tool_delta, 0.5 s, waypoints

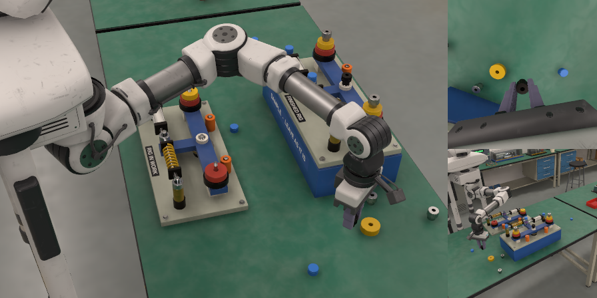R 259 955 833, 1 100 0, -59 1 -81, 22. Base. Camera 1837, 0 67 74, 100 1 0

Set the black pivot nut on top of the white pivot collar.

R390517455499499424478 B500500500
